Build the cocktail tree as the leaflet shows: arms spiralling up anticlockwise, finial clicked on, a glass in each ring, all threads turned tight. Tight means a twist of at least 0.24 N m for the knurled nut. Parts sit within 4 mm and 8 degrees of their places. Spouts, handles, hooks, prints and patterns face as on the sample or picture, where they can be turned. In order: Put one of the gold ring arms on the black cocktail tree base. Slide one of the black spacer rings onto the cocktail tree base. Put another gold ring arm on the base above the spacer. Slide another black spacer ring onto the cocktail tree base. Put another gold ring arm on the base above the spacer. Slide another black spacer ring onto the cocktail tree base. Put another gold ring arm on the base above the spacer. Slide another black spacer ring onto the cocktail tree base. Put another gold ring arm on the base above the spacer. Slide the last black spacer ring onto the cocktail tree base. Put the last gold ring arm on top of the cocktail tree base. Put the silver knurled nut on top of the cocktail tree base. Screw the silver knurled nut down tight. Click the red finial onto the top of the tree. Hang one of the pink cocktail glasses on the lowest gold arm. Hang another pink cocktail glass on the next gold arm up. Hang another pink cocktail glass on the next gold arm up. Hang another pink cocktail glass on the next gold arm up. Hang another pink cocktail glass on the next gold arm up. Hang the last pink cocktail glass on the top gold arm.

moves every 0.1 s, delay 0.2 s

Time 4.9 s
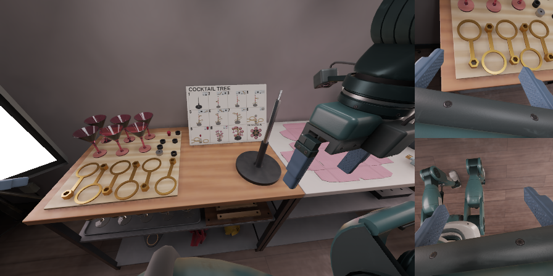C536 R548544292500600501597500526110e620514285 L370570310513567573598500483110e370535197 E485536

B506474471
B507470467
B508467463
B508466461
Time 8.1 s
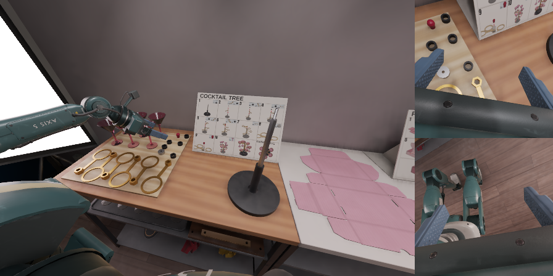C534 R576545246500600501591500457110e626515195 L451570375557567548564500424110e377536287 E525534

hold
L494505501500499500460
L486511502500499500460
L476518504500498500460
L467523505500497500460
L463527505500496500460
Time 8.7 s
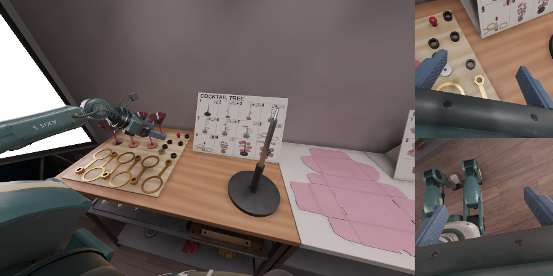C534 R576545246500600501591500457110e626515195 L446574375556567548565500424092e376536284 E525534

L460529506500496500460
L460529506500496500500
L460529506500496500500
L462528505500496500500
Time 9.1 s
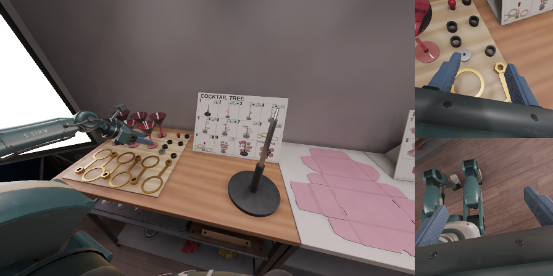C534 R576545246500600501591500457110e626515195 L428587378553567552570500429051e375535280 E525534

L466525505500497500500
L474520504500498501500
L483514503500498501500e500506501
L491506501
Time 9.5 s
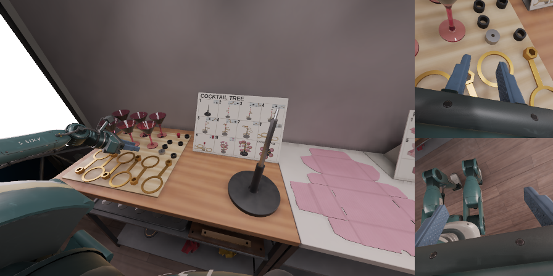C534 R576545246500600501591500457110e626515195 L414598380551567554573499432038e375536280 E525534

L497501500500500500500
hold
hold
L502510502
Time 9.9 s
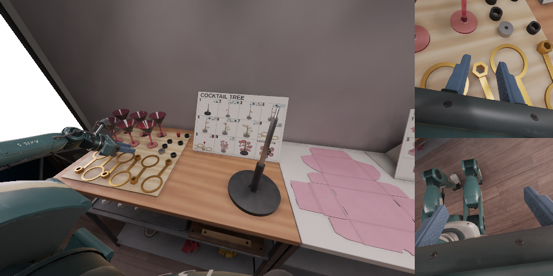C534 R576544246500600501591500458110e625514195 L410599381550567555574500433038e375537280 E525534

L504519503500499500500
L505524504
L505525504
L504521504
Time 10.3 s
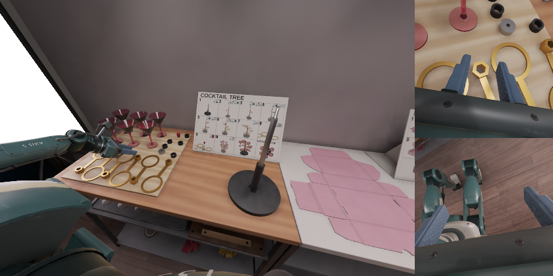C534 R576544246500600501591500458110e625514195 L412605381550567555574500433038e376538284 E525534

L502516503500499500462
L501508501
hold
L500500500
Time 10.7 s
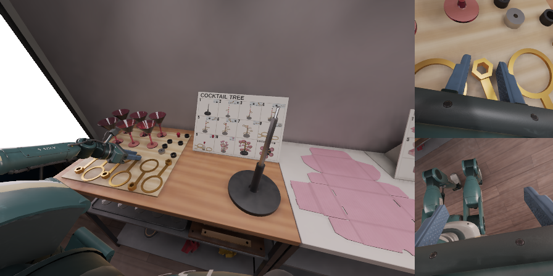C534 R576544246500600501591500457110e625514195 L413613383549567555575500434032e377539288 E525534

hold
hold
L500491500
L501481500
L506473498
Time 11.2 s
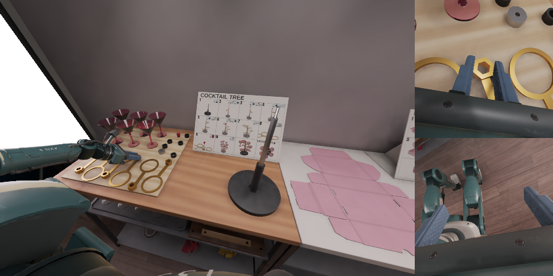C534 R576544246500600501591500457110e626514195 L413613383549567555575500434027e377539287 E525534

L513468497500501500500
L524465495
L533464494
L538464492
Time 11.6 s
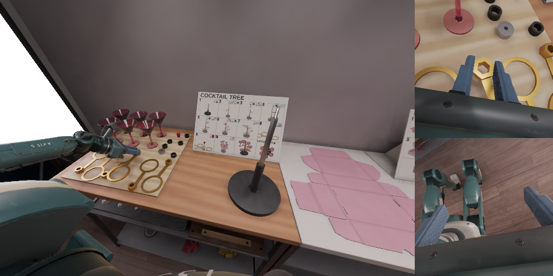C534 R576544246500600501591500457110e626514195 L417600382549567555575500433027e375536283 E525534

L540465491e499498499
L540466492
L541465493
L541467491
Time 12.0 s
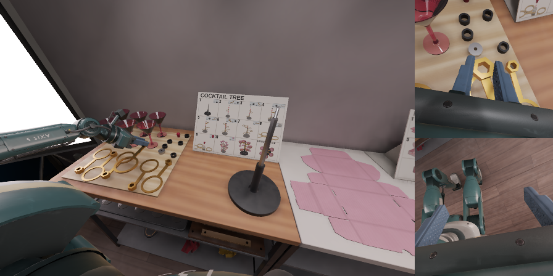C534 R576545246500600501590500457110e626515195 L436583378549567555574500433027e375535282 E525534

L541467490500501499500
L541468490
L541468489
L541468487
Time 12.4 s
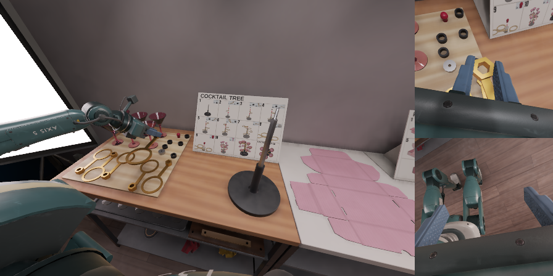C534 R576545246500600501591500457110e626515195 L454569374550567555574500433027e377535288 E525534

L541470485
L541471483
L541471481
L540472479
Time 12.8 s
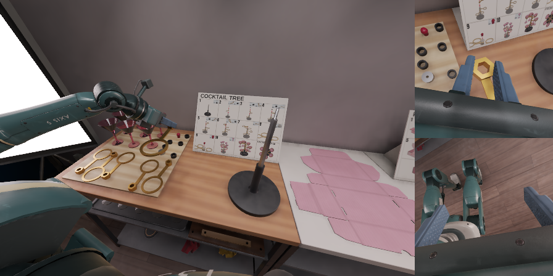C534 R576545246500600501591500457110e626515195 L470557369550567555574500433027e383537299 E525534

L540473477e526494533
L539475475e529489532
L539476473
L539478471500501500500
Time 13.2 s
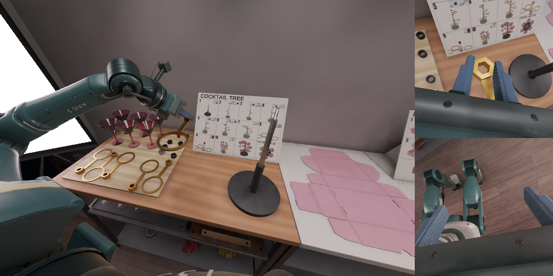C534 R576545246500600501591500458110e626515195 L488545359550567555574500433027e394535314 E525534

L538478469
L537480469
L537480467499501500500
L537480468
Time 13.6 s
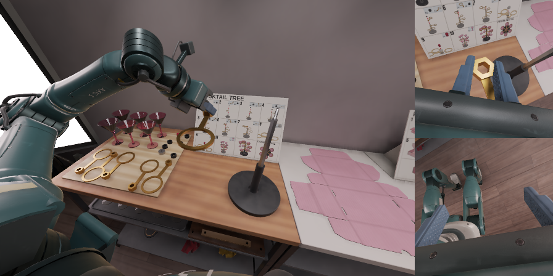C534 R576545246500600501591500457110e626515195 L505534346550567555574500432027e412527327 E525534

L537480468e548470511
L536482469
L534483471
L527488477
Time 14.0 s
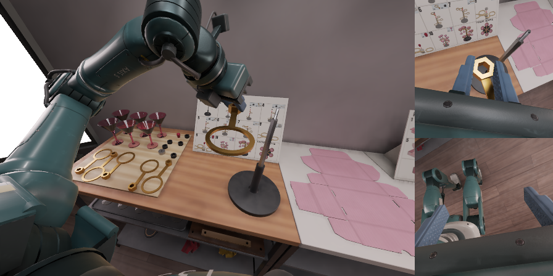C534 R576545246500600501591500457110e626515195 L521526332550567555573500432027e433515332 E525534

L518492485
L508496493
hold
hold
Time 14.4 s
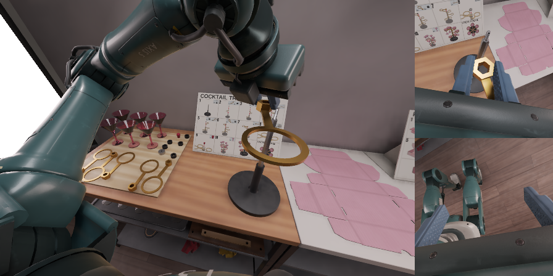C534 R576545246500600501591500457110e626515195 L532521323550567555573500432027e445509332 E525534

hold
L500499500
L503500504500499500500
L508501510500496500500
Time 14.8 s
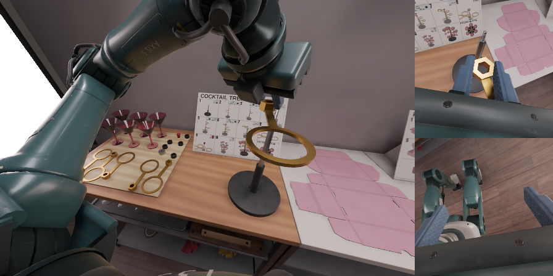C534 R576545246500600501591500457110e626515195 L532521323550567554573500432027e445509332 E525534

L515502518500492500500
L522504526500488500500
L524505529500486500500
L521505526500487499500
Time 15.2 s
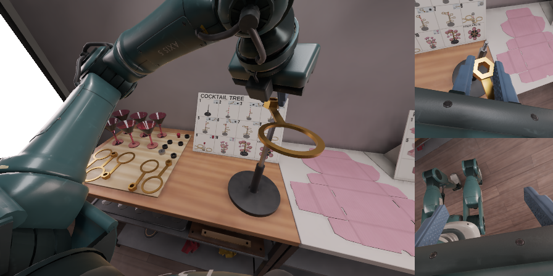C534 R576545246500600501591500457110e626515195 L538522331544567560581500441027e452509332 E525534

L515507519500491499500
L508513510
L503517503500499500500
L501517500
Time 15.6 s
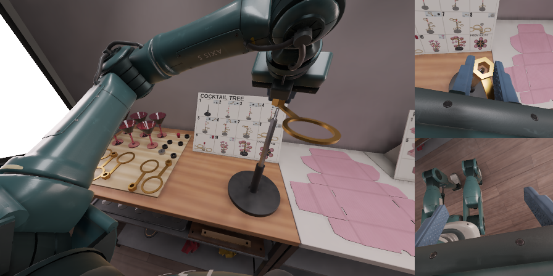C534 R576545246500600501591500457110e626515195 L545526339535567565588500453027e459510332 E525534

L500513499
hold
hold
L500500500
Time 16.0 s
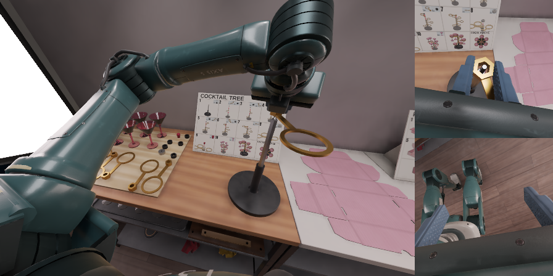C534 R576545246500600501591500457110e626515195 L545531339535567566588500453027e459512333 E525534

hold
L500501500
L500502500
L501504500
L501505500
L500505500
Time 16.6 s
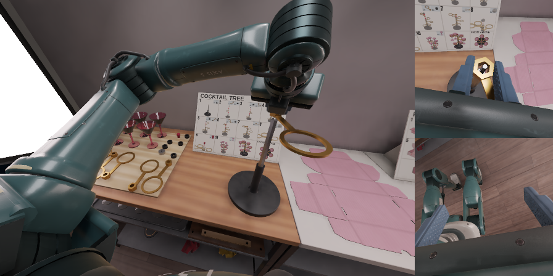C534 R576545246500600501591500457110e626515195 L545532339535567566588500453027e459513333 E525534

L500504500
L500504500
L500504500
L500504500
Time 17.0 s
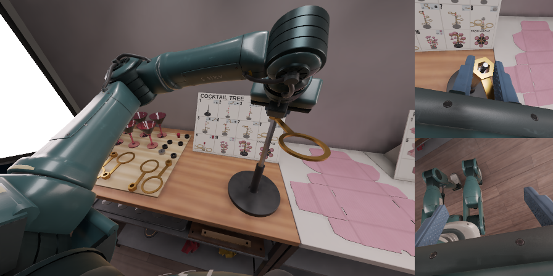C534 R576545246500600501591500457110e626515195 L545534339535567566588500453027e459514333 E525534

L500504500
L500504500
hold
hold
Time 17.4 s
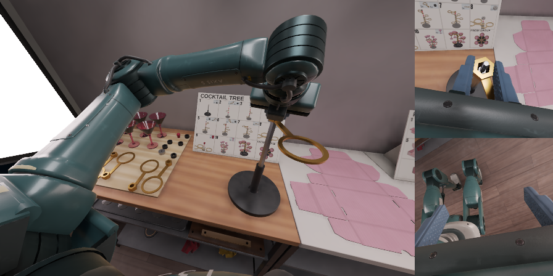C534 R576545246500600501591500457110e626515195 L545536339535567566588500453027e459515333 E525534

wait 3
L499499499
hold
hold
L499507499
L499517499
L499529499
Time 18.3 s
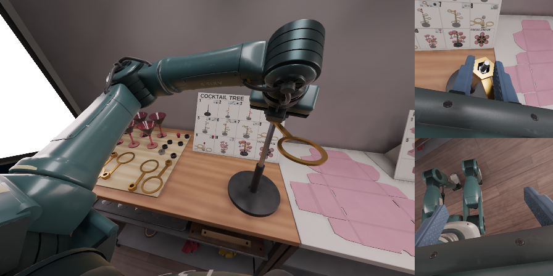C534 R576545246500600501591500457110e626515195 L545538339535566566588500453027e459515334 E525534

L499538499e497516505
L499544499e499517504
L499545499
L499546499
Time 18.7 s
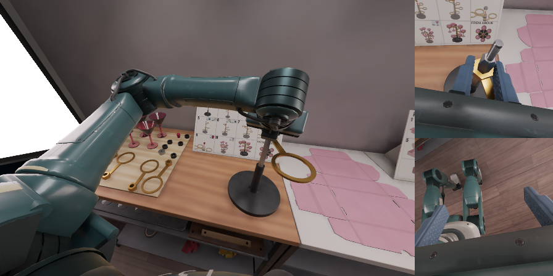C534 R576545246500600501591500457110e626515195 L545555339535566566588500453027e459522335 E525534

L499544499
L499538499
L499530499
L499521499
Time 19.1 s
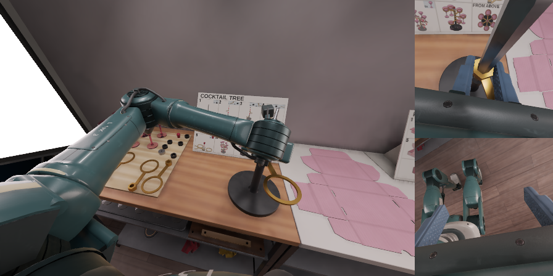C534 R576545246500600501591500457110e626515195 L545573339535566566588500453027e459532337 E525534

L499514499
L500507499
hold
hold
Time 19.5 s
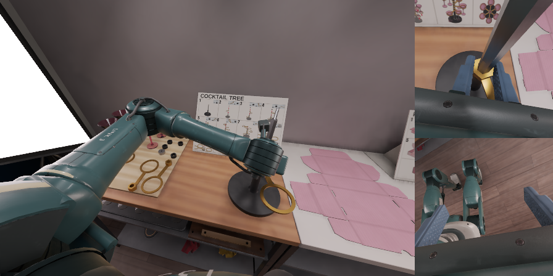C534 R576545246500600501591500457110e626515195 L545578339535567566588500453027e459536337 E525534

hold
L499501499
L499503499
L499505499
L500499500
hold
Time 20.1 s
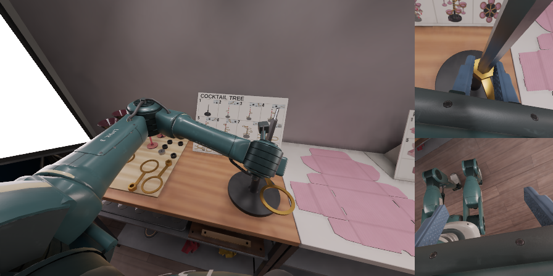C534 R576545246500600501591500457110e626515195 L545579339535566566588500453027e459536337 E525534

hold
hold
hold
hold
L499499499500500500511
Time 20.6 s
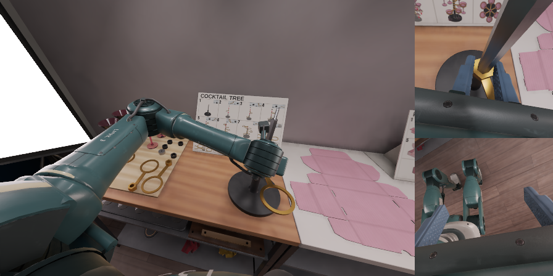C534 R576545246500600501591500457110e626515195 L545578339535567566588500453027e459536337 E525534

hold
hold
L499500499
L497495495
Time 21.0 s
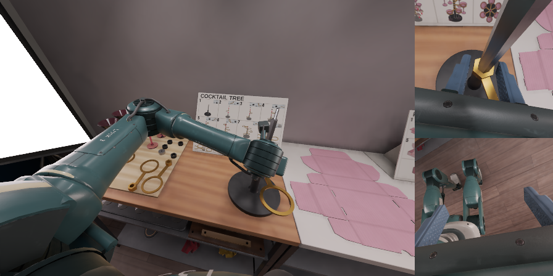C534 R576545246500600501591500457110e626515195 L545578339535567566588500453038e459536337 E525534

L494488489
L489482483500498500500
L484480483499495500500
L475483497499494500500
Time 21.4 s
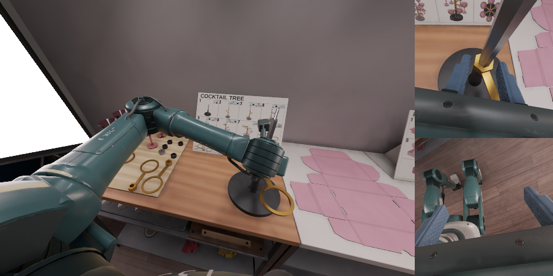C534 R576545246500600501591500457110e626515195 L542573334534567566589500454038e459534337 E525534

L466489513499493501500
L460495525499492501500
L458498532499491500500e454498498
L458500535500491500500e454499495
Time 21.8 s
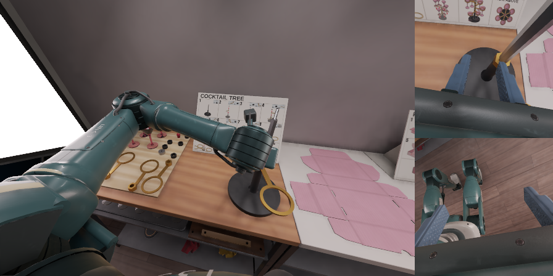C534 R576545246500600501591500457110e626515195 L528568338527568568593500463038e448532337 E525534

L459501535500491501500e457501493
L459503536499491501500
L460503536499491500500
L460504535500491500500
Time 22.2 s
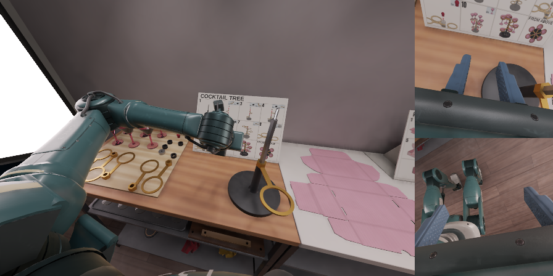C534 R576545246500600501591500457110e626515195 L510569354517569570597500477038e428532334 E525534

L460506534500491500500
L459508535500491500500
L460509534501492500500e473503485
L460511533501492500500e475502485
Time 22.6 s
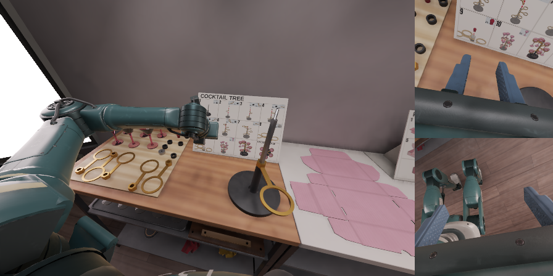C534 R576545246500600501591500457110e626515195 L492571369508569572600499490038e413535328 E525534

L460513532500491500500
L460516531500491501500
L460518530501491500500
L460521529501491500500
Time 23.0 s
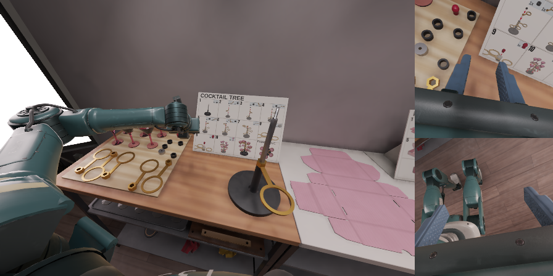C534 R576545246500600501591500457110e626515195 L474577384498569572600500503038e404537322 E525534

L461523528501492500500
L461525526501492500500e493503494
L462526524501491500500
L464527522501491500500
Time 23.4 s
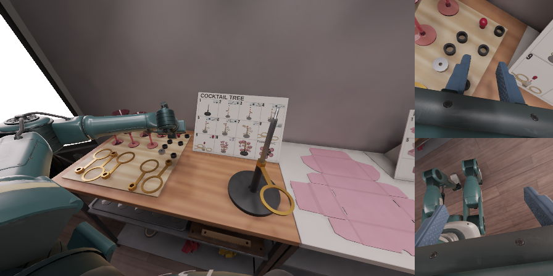C534 R576545246500600501591500457110e626515195 L456587396488568572599500516038e399540319 E525534

L468528518501493500500
L475524513501495501500
L484516508500496501500
L493508504500498500500
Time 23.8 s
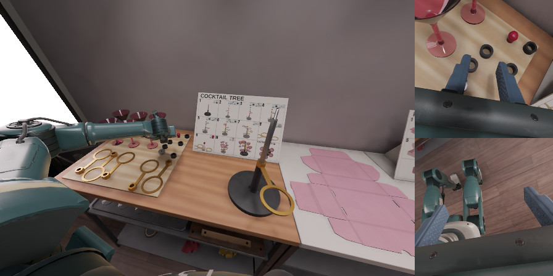C534 R576545246500600501591500457110e626515195 L442599404480567572596500527038e398543318 E525534

hold
hold
hold
hold
hold
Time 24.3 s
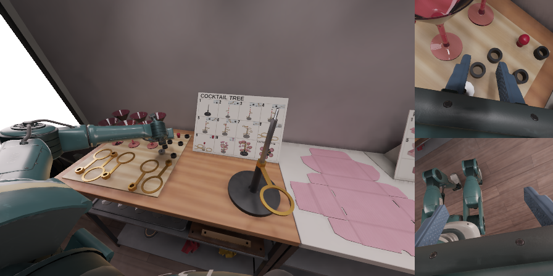C534 R576545246500600501591500457110e626515195 L440601405479567571596500529038e398543318 E525534

L501500500
hold
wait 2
L498510502
L497519503
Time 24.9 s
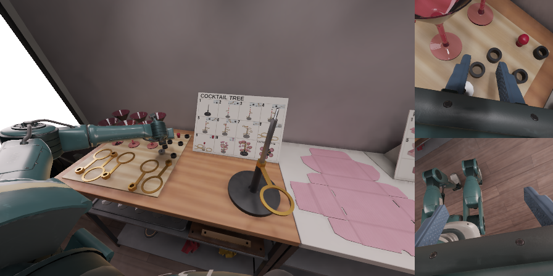C534 R576545246500600501591500457110e626515195 L441601405479567571596500529038e399543318 E525534

L496524504
L497525505
L498521504
L499516503500500500462
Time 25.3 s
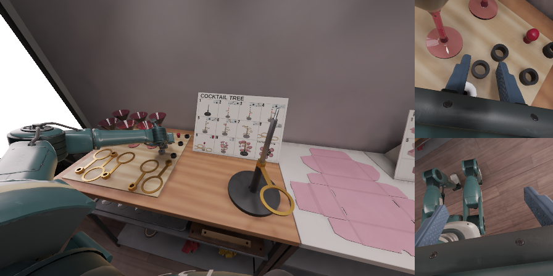C534 R576545246500600501591500457110e626515195 L439611407479567571596500529038e401547319 E525534

L499509502
L500502501
hold
hold
